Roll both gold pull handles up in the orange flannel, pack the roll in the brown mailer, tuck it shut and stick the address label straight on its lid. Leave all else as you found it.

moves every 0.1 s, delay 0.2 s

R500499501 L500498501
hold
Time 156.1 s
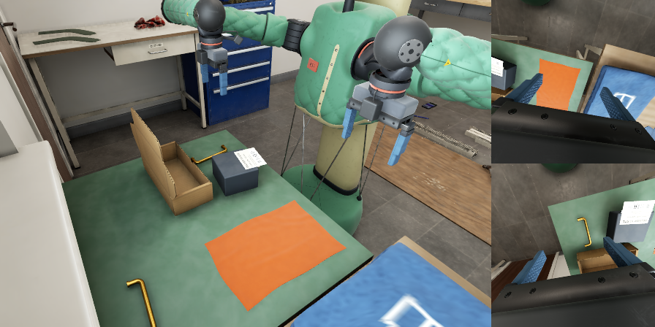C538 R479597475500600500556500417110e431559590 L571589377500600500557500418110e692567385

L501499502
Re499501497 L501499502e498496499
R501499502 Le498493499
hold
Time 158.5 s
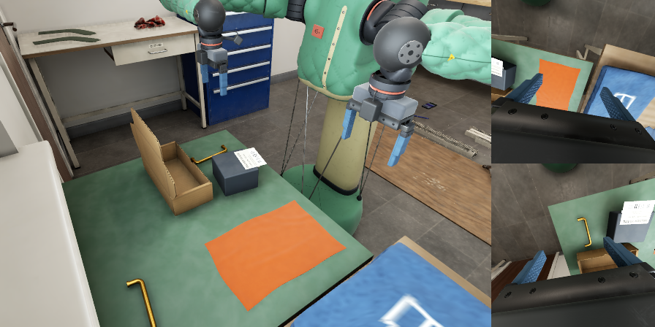C538 R479597475500600500556500417110e429542590 L571589377500600500557500418110e696547385

Re500491496 Le497477498
Re500492496 Le496477498
Re500494496 L501498502e496478498
Re500494496 Le496479498
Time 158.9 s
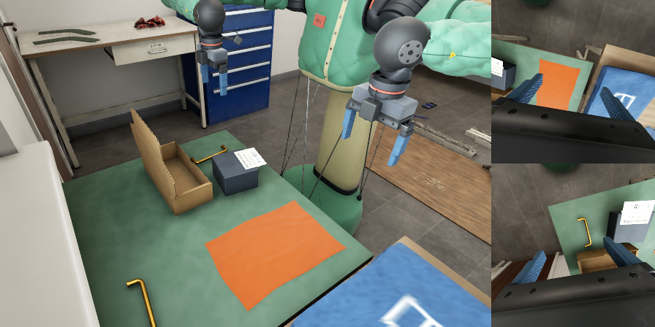C538 R479597475500600500556500417110e429538590 L571589377500600500557500418110e697540386

Re500494496 Le495480497
Re500494496 Le495478497
Re500493496 Le494475497
Re500491495 Le494473497
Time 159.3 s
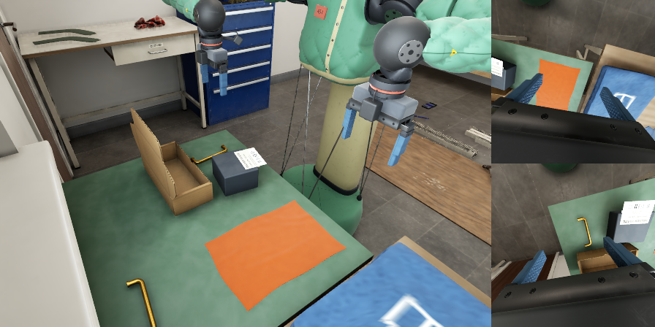C538 R479597474500600500556500417110e428534590 L571589377500600500557500418110e697533386

Re501492495 Le493474497
Re501495496 Le493478496
Re501494496 Le493476496
Re501493495 Le492474496
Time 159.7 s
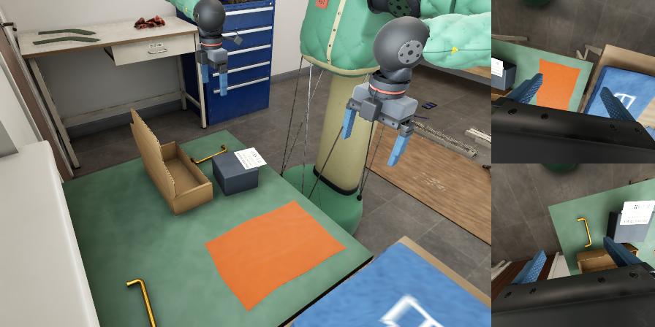C538 R479597475500600500556500417110e428530590 L571589377500600500557500418110e697523385

Re501495496 Le492478496
R500498502e501497496 L501497501e492482496
Re501497496 Le492484497
hold
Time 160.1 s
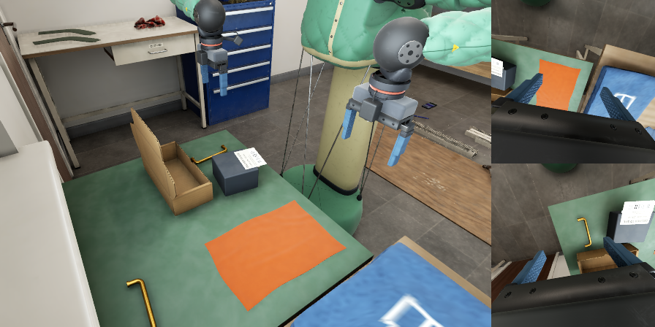C538 R479597475500600500556500417110e429527590 L571589377500600500557500418110e696517385

Re501499495 Le492487496
hold
hold
hold
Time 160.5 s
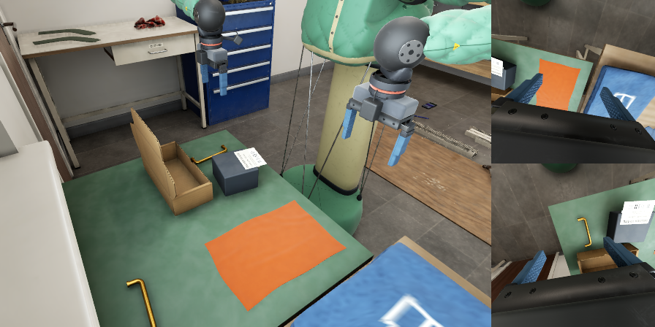C538 R479597474500600500556500417110e429525589 L571589377500600500557500418110e696514385

hold
L500497502
hold
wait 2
B501502500
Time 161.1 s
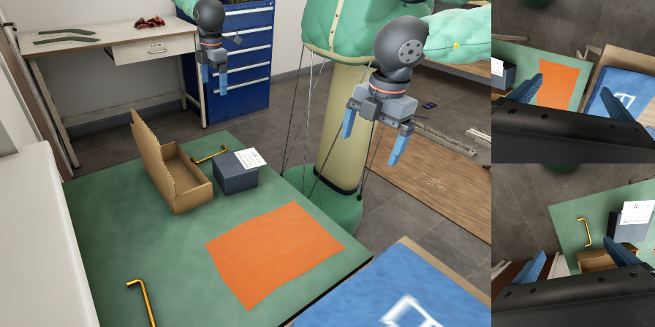C538 R479597475500600500556500417110e429525589 L571589377500600500557500418110e696513385

B503507500
B505514500
B507521500
B510528500
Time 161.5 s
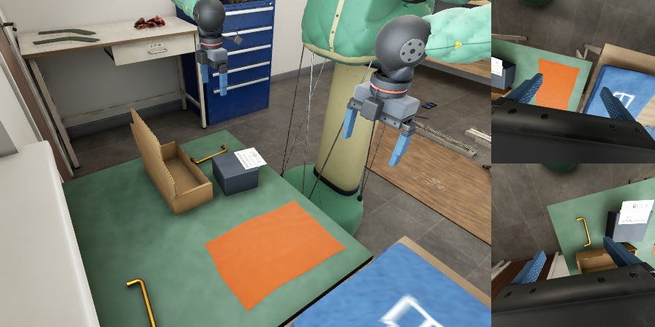C538 R479597472500600500556500417110e430525586 L571588374500600500557500418110e697513382

B512534501
B513539501
B515543500
B517547500
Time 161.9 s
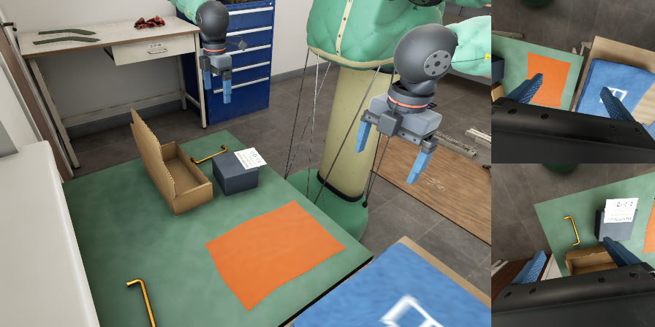C538 R483597459500600500557500418110e432525575 L575589361500600500557500418110e700513372

B517548501
B517550501
B518551501
B517549501
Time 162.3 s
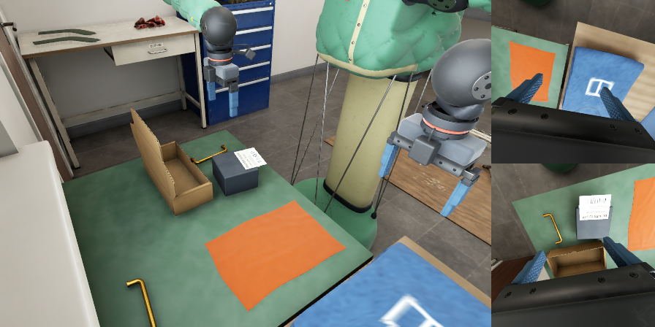C538 R489597438500600500557500418110e438525555 L581589341500600500557500418110e705513352

B517547501
B516544500
B514539500
B511534500
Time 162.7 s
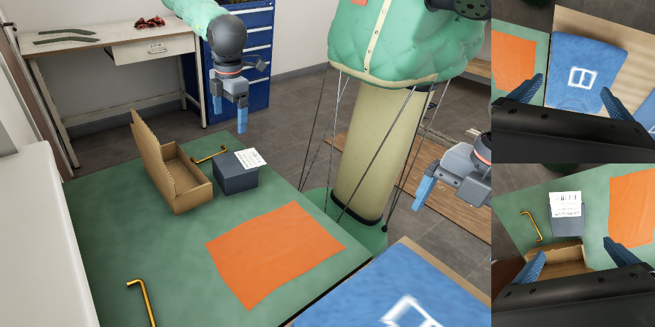C538 R495597416500600500557500418110e443525534 L587589319500600500557500418110e711513330

B509527501
B507520500
B505513500
B503507500
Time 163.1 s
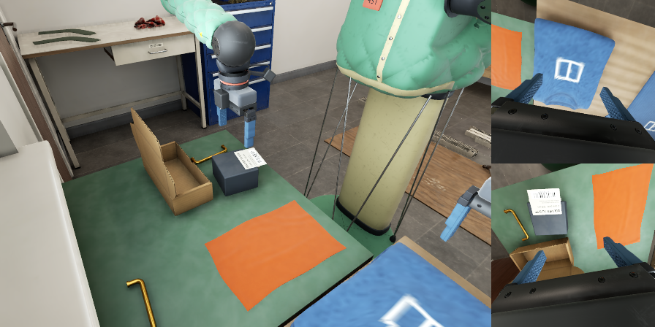C538 R499597402500600500557500418110e447525519 L591589305500600500557500418110e716513315

hold
hold
hold
hold
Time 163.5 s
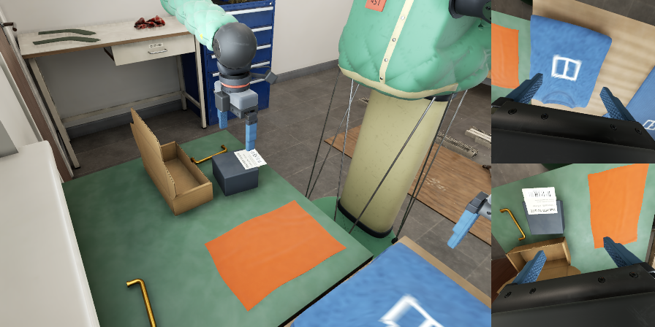C538 R499597400500600500557500418110e448525515 L592589303500600500557500418110e717513311

hold
hold
hold
hold
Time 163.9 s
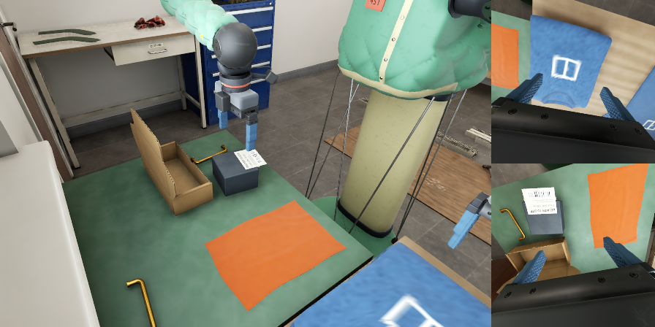C538 R499597400500600500557500418110e448525514 L592589303500600500557500418110e717513311

R497504511500486500460 L502520501498511500460
R493510519500472500460 L501542499496522500460
R491512522500467500460 L489546501495525499460
R491512522500467500460e499500516 L474539504494525499460
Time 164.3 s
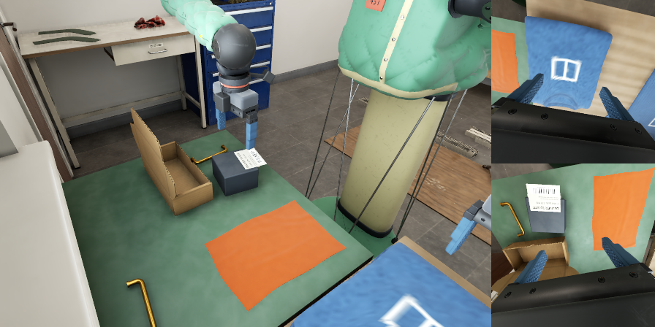C538 R498598403500600500568500427094e448525516 L592596303500600498547498412096e716513311

R491513522500467500464 L461530506494526499464
R491512522500466500500 L455521508495526498500
R492511522500467500500 L452513509495525498500e429485482
R492510521500468500500 L451507509495524498500e437504486
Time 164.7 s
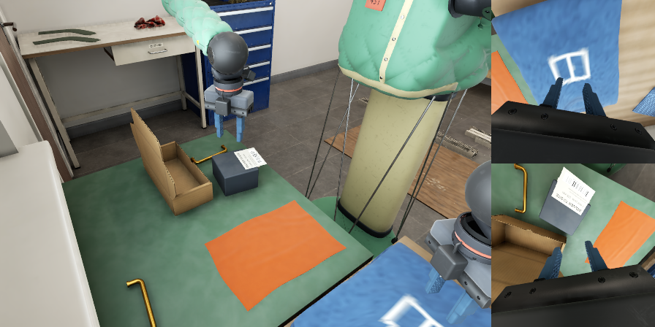C538 R494605411500600500595500469035e448525525 L579612304500600490510490401034e697503303

R493511521500468500500 L451505509495524498500e445516488
R493511521500467500500 L450505509495525497500e446520490
R492512523500466500500 L448506509495526496500e442525493
R491513523500466500500 L447506509494526496500e440516496
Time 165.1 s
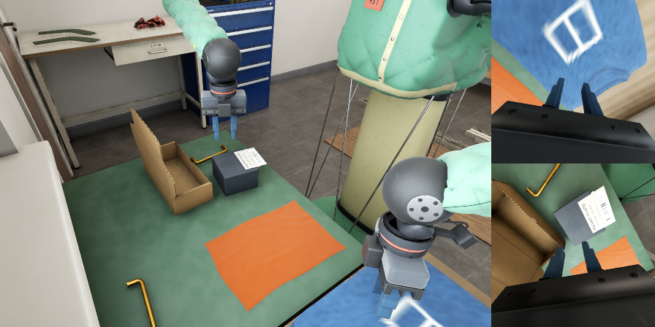C538 R490610420500600500598500518034e448526534 L557616307499599483473484405034e671502297

R491512523500466500500 L447504510494525495500
R491511522500466500500 L447503510494525495500
R492513523500466500500e502501515 L447505510495525494500
R492512522500466500500e502499514 L448504509495524494500
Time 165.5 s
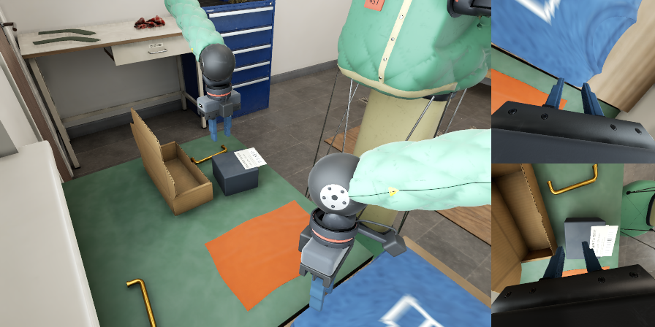C538 R486616429500600500577500564034e448526544 L534620311499597476438481424034e647507295

R492511521499466500500e502497516 L448504508495520495500
R492512522500467500500 L449505508497513497500
R492512522500467500500 L450505509498506499500
R492512521500466500500 L448505509499502500500e443510519
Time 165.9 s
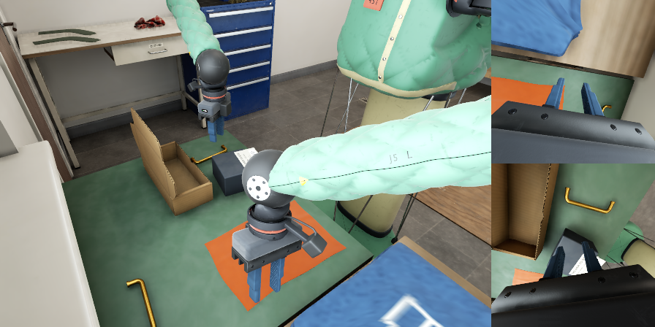C538 R482622439500600500535500594034e449525552 L511623314499595470416483449034e621506299

R492513521500466500500 L449506509
R493514520500466500500 L447505509
R494516519500466500500e502501508 L448506509
R494518516500468500500e501501503 L450507508
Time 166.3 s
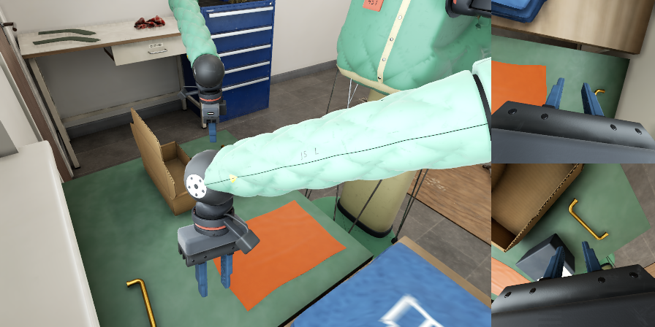C538 R478628448500600500485500599034e451525560 L488626318499595469414484452034e599509306

R495525514500473501500e500505500 L449509507
R497530511499481501500 L452514507
R499521506500490500500 L460523506
R501507502 L470530505e463534530
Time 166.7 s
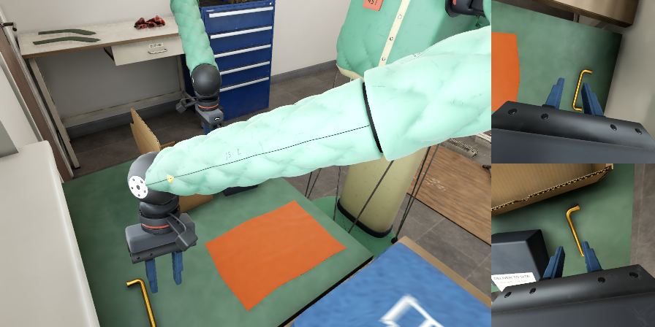C538 R475640455500600499442500582034e452527565 L462632322499595469414484452034e574519319

R502499499500499500500 L485522502
L497507500
R502497500
hold
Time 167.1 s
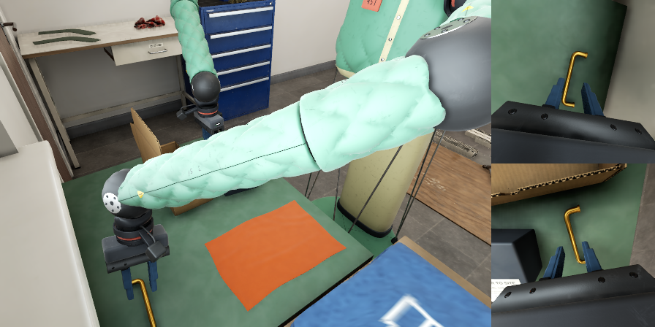C538 R475643455501600500439500579034e452527564 L454641323499595469414483452034e566526326

hold
hold
L501499499
R502498499 L502498499
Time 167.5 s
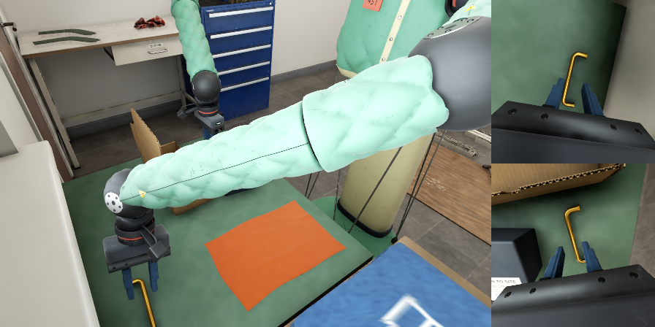C538 R475642456500600500439500580034e452527565 L454641323498595469414483452034e566526326

hold
hold
hold
R502515502500499500500 L502514501500502500500
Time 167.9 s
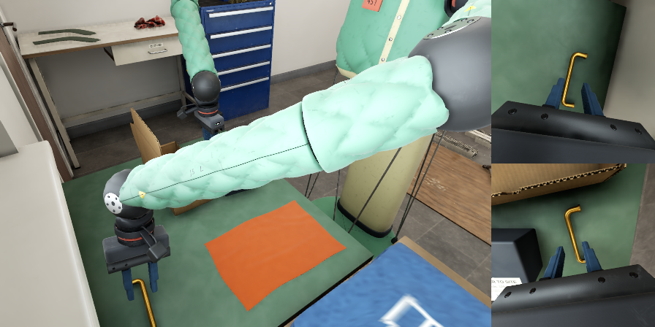C538 R475642455500600500439500580034e452527564 L454641323498595469414483452034e566526325

R503529503500497500500 L503529502500504500500
R503527502 L503529502500503500500
R502517500 L502518500e490518511
R502507499 L502507500
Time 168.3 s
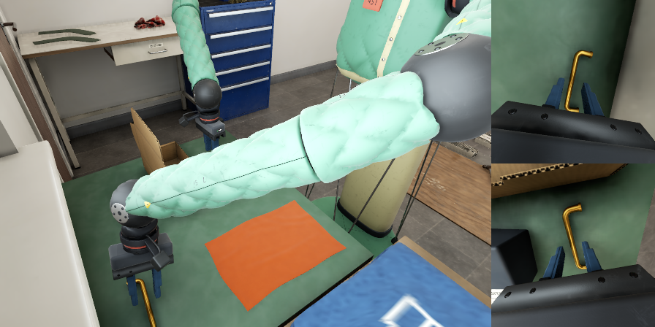C538 R476650456501600500437500578034e452531563 L455649324498595469412483455034e566531326

R502501500
hold
R501499501500500501466 L501499500500500501466
R501499500
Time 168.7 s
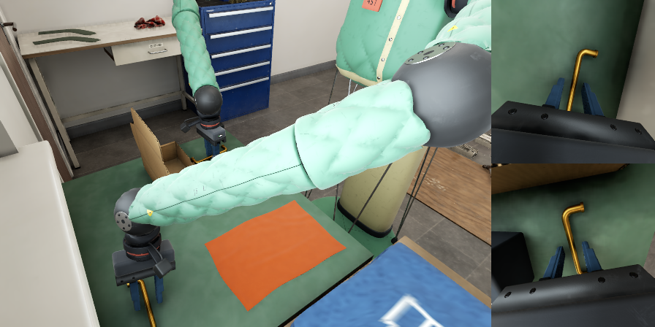C538 R476654456501600500437501578034e452533562 L455652324497595469412483456034e565533327

hold
hold
hold
hold
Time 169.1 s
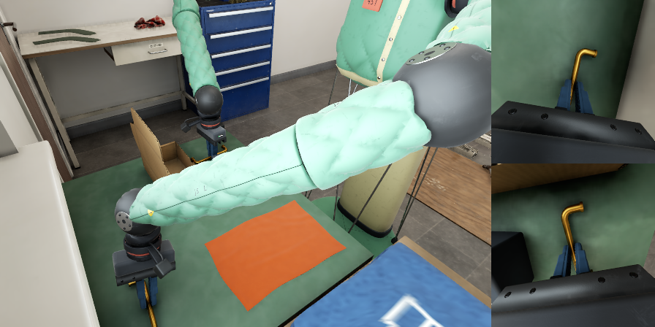C538 R476654456500600500437500578010e452534562 L454652324497595469412482456010e565533327

R501497500 L502497500
R501490500 L502490500
R501482500e499492498 L501482500
R502478500e499490499 L501477500
R502479500e499492499 L502478499
R502487500e499497497 L502487500
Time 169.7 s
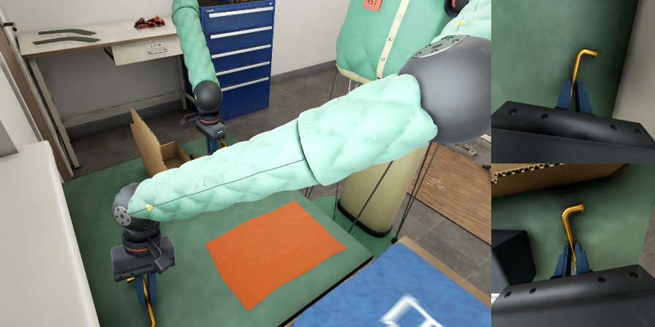C538 R476649456500600500437500578010e452531563 L454648324497595469412482456010e566531326

Re499500495
hold
hold
L521497511
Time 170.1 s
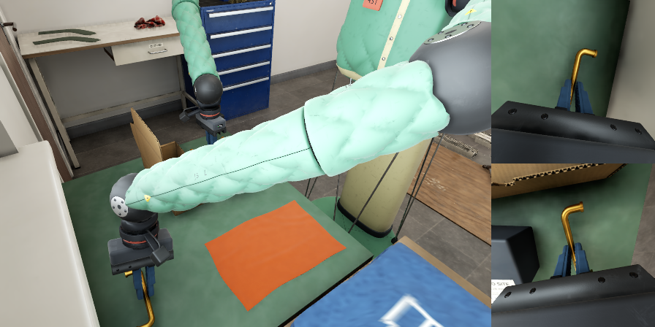C538 R476645456500600500437500578010e452529564 L455643324497595469412482456010e567527325

L541494523500499500500
R502497500 L549495528500498500500e519493485
L550498529e516494488
L549501529501498499500e516498489
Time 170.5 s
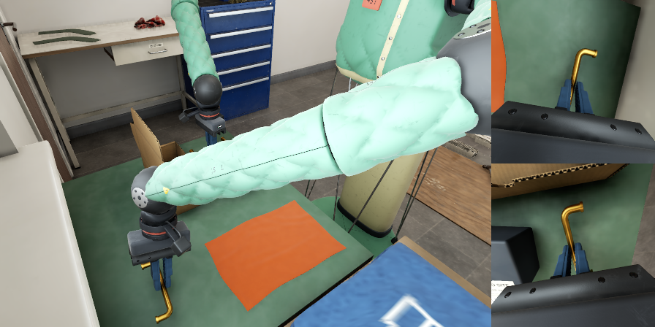C538 R476645456500600500437500578010e452529564 L465643330496595469413482455010e572525321

L549501529501498499500e517499489
Re498501494 L549501529500498499500e516499492
R502495498500502500500 L549500528500498499500e514500492
R508478489500510500500 L549500528e514500492
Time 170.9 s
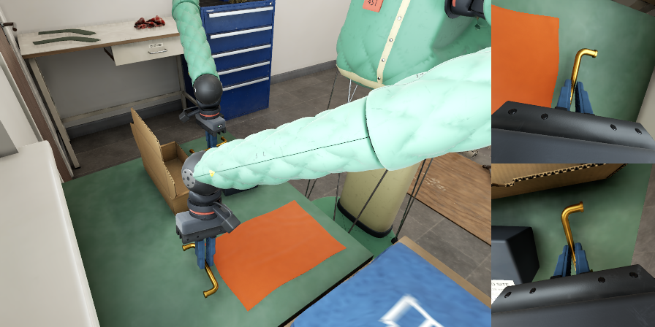C538 R476645456500600500437500578010e452529565 L486643343497595469414482453010e581520314

R515462480500518500500 L549503529500498500500e511504494
R519458470500522500500 L548506528e514513493
R520462462500523500500 L544510525501498499500e517527493
R520476456501523500500 L530517516e512531496
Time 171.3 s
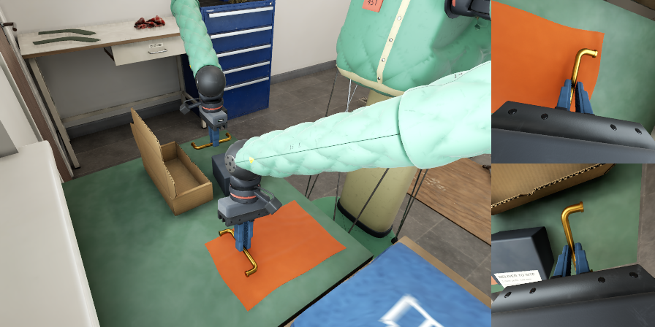C538 R480634450500600499453501588010e452527562 L506644355498595468415482450010e589519310

R519485449501523500500 L516519509500500500514
R518492447500523500500 L505511503
R517496447499523500500e498511442
R518498447499523500500e500510442
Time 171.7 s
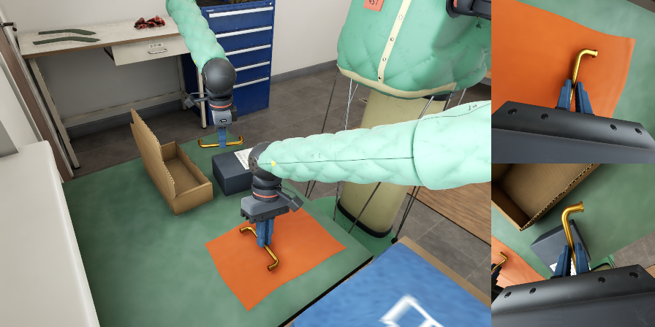C538 R488625430500600500486500599010e448525544 L517651361499595469415483450010e595528307

R518498448500523500500e503511442 L502496499501500500500
R519500448500523500500e506515444 L501484490503500500500
R519501446499523500500e509517444 L500471478506499500506
R519506449499522500500e512518445 L499472467508500500500
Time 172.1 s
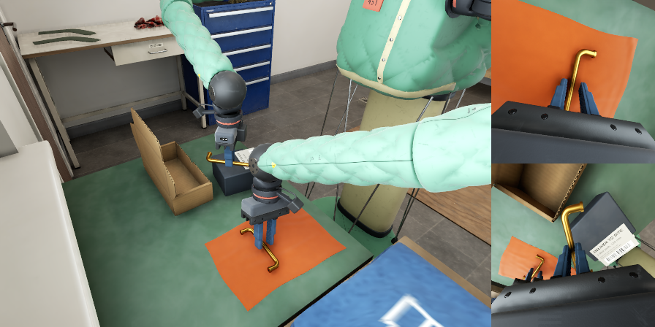C538 R495625407500600500521500598010e448529520 L517651361499595470415483449024e596528307

R520509449500523500500 L499479460508500500500
R519513451500523501500 L498485457507500500500
R520516451499523501500 L498486455507500500500
R519518454499522500500e521523453 L498487457507500500500e520497495
